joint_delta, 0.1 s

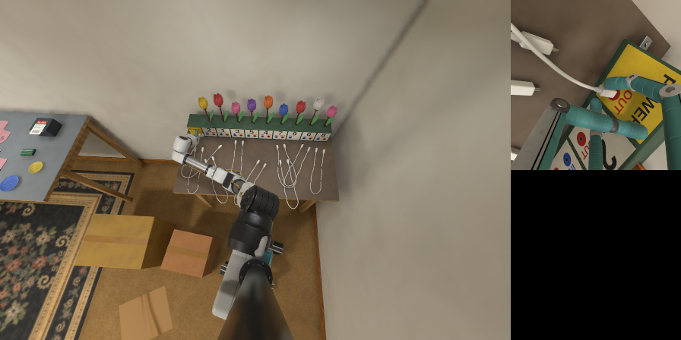R joints 26 22 0 69 -17 -80 68, 595 -639 891, 16 -62 -77, 20 -74 64, 46, tips 0 53 154, 15 9 199, -15 8 199. Torso joints 490. Base. Head -72 66. Camera -5 -66 1991, 12 -38 -92, -95 -31 0

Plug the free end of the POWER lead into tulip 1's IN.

R512494501501488474513501t500500500i500500500m500500500 B500500500
